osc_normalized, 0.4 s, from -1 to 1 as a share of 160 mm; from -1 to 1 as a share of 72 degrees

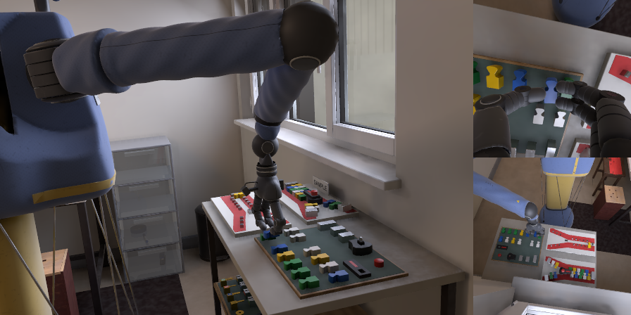R 582 -259 50, 0 1 -100, 4 100 1, 16, tips 0 -22 159, 15 16 160, -15 17 160. Camera 59 -1309 537, 37 90 -21, 92 -39 -7

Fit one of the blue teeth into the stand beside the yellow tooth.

[0.083, 0.529, 0.084, -0.003, -0.002, 0.471, 0.99, 0.000, 0.000, 0.000, 0.000, 0.000, 0.000, 0.000, 0.000, 0.000]
